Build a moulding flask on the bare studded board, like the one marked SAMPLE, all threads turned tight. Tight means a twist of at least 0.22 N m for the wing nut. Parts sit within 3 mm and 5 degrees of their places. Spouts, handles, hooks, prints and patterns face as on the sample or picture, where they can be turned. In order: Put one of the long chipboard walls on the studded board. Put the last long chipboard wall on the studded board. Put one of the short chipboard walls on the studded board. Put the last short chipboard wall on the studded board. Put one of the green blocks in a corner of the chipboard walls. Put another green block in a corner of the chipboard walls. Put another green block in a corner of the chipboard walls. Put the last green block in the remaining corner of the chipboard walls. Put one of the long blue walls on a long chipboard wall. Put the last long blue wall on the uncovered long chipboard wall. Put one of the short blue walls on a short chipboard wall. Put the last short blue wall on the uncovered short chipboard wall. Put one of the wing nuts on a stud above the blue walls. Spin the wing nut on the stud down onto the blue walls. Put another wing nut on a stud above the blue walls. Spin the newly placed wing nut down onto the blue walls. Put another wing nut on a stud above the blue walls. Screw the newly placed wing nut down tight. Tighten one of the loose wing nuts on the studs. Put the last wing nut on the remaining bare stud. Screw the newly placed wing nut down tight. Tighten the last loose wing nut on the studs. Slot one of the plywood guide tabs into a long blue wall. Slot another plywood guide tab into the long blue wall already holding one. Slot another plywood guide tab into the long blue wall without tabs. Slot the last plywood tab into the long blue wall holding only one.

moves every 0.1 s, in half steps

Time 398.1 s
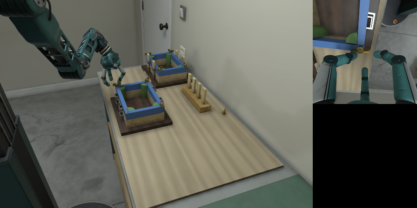C534 R442646513500600500400500508049t500470651i530517653m470517653e419596449

R517502464t500495501
R501500460t500495501
R486500465
R473500473
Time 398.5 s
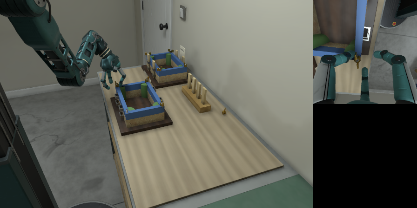C534 R443646506500600500400500508053t500463653i530517653m470517653e419600442

R464500486
R462500500t500502500
R465502517t500503500
R473500529t500505500
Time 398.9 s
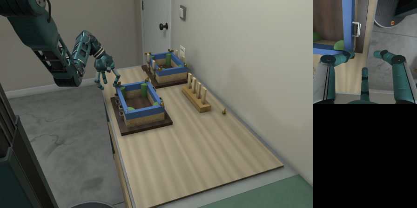C534 R435646506500600500400500508054t500461653i530517653m470517653e416600442

R487500537t500506499
R503500541t500505499
R518500536t500504499
R531500528
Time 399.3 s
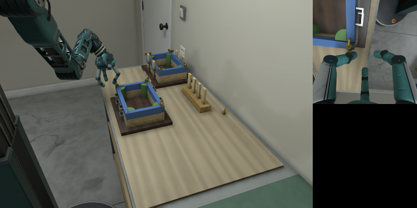C534 R436646513500600500400500509049t500470652i530517653m470517653e416596448

R539500511t500498500
R539500496
R533502479t500495501
R524500468t500495502
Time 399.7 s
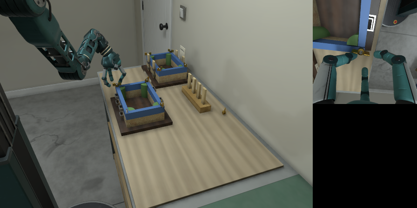C534 R443647511500600500400500508050t500469652i530517653m470517653e419596448

R508500461t500495502
R493500461t500496501
R477502468t500497500
R467502480
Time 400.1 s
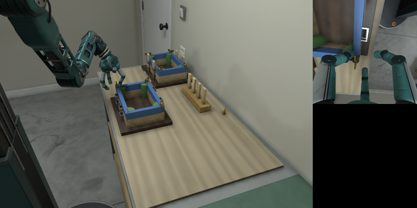C534 R441647504500600500400500508054t500462653i530517653m470517653e419601441

R462500494
R462500509t500503499
R471500525t500505499
R482500535t500506499
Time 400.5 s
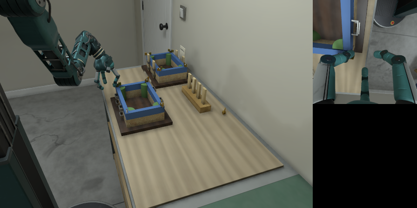C534 R435647506500600499400500509053t500463653i530517653m470517653e416600442

R496500540t500506499
R512500541t500504499
R527500533
R536500520
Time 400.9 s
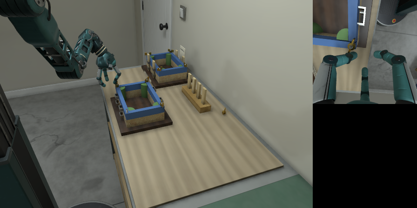C534 R437647514500600500400500508049t500470651i530517653m470517653e417596449

R540500501t500498501
R538500486t500496501
R526502472
R514500464t500495501
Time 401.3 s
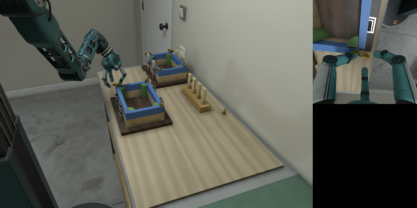C534 R444647510500600500400500508050t500468652i530517653m470517653e420597447

R500500465t500495501
R489500471t500496501
R484500479
R485502486
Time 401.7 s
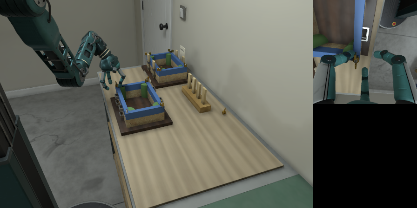C534 R442647505500600500400500508054t500462653i530517653m470517653e419600442

R490500493t500502500
R494500497
Rt500504500
Rt500504499
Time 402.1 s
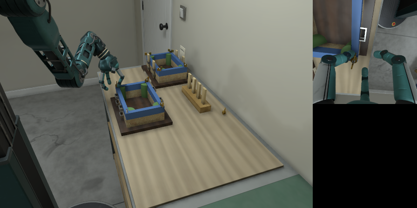C534 R441647504500600500400500508053t500463653i530517653m470517653e418601441

Rt500504499
Rt500504499
Rt500504499
hold
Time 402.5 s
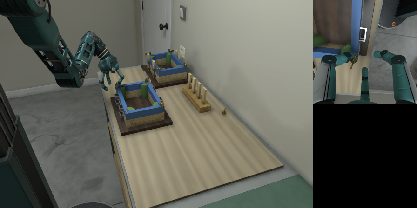C534 R441647504500600500400500508053t500464653i530517653m470517653e418601441

Rt500505499
hold
R493500499
R487500499
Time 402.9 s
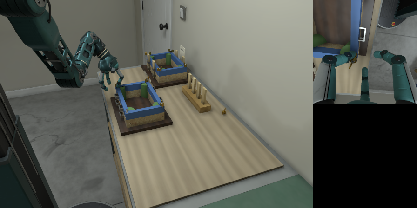C534 R440647504500600500400500508052t500465653i530517653m470517653e418601441

R484500499
R484500499
R486500501
R486500503t500505498
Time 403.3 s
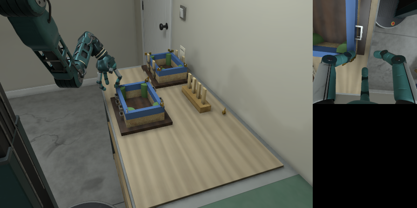C534 R438647504500600500400500509053t500464653i530517653m470517653e417601441

R487498505
R489498503t500507498
R492492503
R494480503t500509498
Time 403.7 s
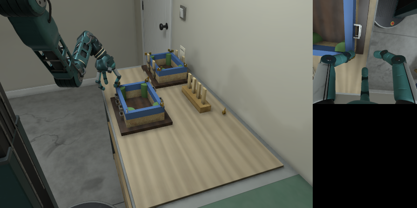C534 R437646504500600499400500509053t500463653i530517653m470517653e417601441

R494472503
R496468504t500509498
R496476504t500508498
Rt500501500
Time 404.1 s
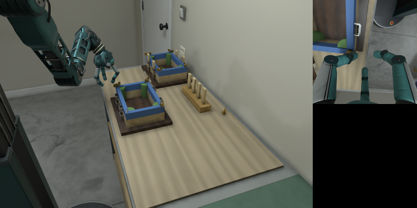C534 R436641505500600500400500508048t500472651i530517653m470517653e416600442

Rt500495501
hold
Rt500496501
hold
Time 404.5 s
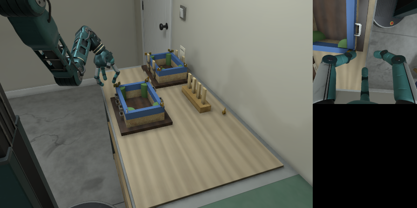C534 R436641505500600500400500508051t500467652i530517653m470517653e416600442

R500498500500498500500t500503501i496498500m504498500
R501496501500490500500t500509500i491495500m509495500
R504494501500482500500t500504499i494496498m506497498
R509492502500472500500t500501500i499499500m501499500
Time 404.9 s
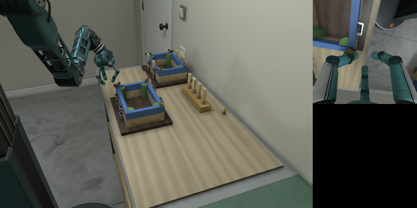C534 R437640505500600500400500498037t500472652i523513652m477513652e417600442

R510492504500466500500t500504500i497498500m503498500
R512492505500464500500t500509497i490494496m510494496
R513494504500464500500t500501500i499500500m500500501
R514496505501462501500t500501500i499499500m501500500
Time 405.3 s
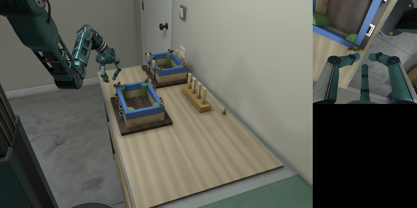C534 R439639506500600500403500474025t500478651i518510650m482510650e418602439

R513498507501462501500t500509497i489494495m511494495
R514500505500462500500t500501501i501500501m500500501
R514500505501462499500t500505498i493496497m508495497
R513502507501462499500t500495502i507504503m494504503
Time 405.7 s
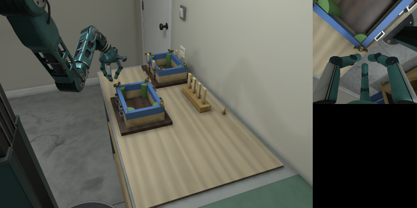C534 R443638508500600500417500444017t500481650i514508649m486508650e420603436

R512504505500464500500
R510506504500466500500
R509506502501470501500
R506506503501478501500
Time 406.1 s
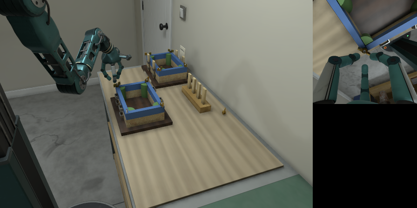C534 R445640508500600500433500426029t500477652i520512652m480511652e421604434

R501506501500486500500i500500501
hold
hold
R501508499
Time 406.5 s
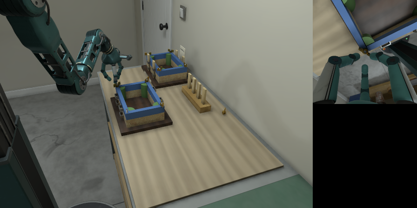C534 R445640509500600500436500423029t500477652i520512653m480511652e421604434

R500518497
R500524497
R500524500
R500520500
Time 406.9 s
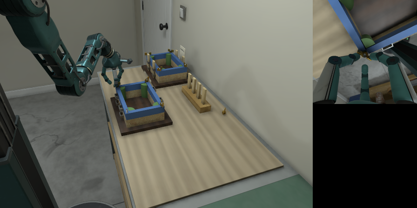C534 R445645508500600500436500423029t500477652i520512653m480511652e421604432

R499514501500502500500
R500508503500514500500
R502502504500528500500
R500498503500534500500
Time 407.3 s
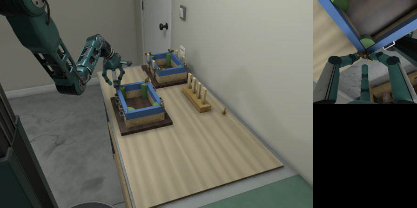C534 R445647509500600500428500430029t500477652i520512653m480511652e421604433

R501500501500534500500
R501500501500534500500
R501500501500534500500
R503500500500534500500t500499501i499499499
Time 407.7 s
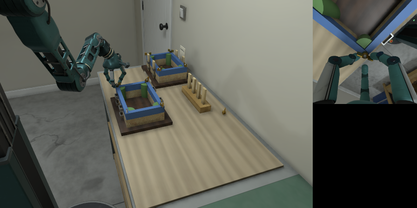C534 R445647510499600500413500451030t500477652i521512653m480511652e420603437

R503500500500534500500
R503500500500534500500i498499499
R503500500499536499500
R503500500499536499500
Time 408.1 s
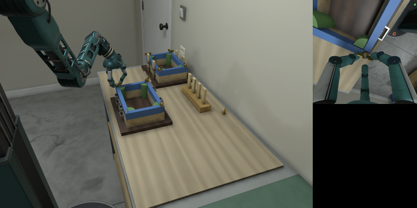C534 R446647510500600500402500478031t500477653i522513653m480511652e420601441

R503500500500534500500i497498498
R503498500500534500500
R503498497500536500500i495497498
R501498499500536500500
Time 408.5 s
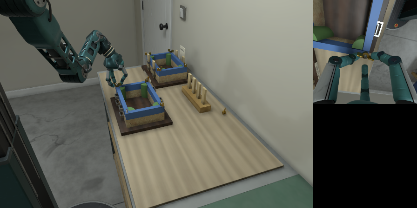C534 R446647511500600500400500500032t500476653i523513653m480511652e421598445

R501498499500536500500i494497498
R500498497500532500500t500500499i493496498
R500498497500524500500i493496498
R500498497499514501500i492496498
